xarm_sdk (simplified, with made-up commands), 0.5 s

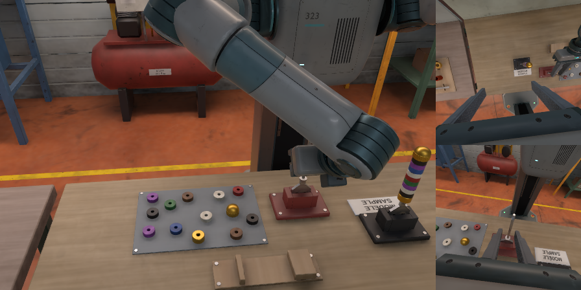R 492 -166 866, -71 2 -71, 3 100 0, 34. L 533 112 1103, 0 0 -100, 0 -100 0, 128. Camera 1049 -417 1333, -81 10 -57, 13 99 0
right.set_servo_cartesian([491.9, -166.2, 866.4, 179.7, -45.0, 178.7])
right.set_gripper_position(224)
left.set_servo_cartesian([533.5, 111.9, 1102.5, -179.9, 0.1, 0.0])
left.set_gripper_position(850)

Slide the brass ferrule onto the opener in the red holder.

right.set_servo_cartesian([521.4, -173.3, 874.3, 171.1, -42.9, 199.7])
left.set_servo_cartesian([533.5, 111.7, 1102.5, -180.0, 0.1, 0.0])
